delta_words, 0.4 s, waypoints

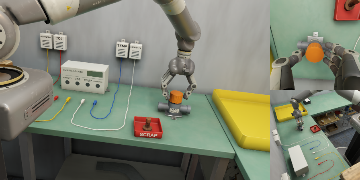R 233 405 931, 0 100 0, -100 0 4, 64, tips 0 -45 176, 30 42 178, 0 43 178, -30 42 178. Base. Camera 507, 4 40 92, 99 -10 0

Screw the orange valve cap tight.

R right 1 ccw 25 close 1t500500500i500500500m500500500r500501500 B500500500
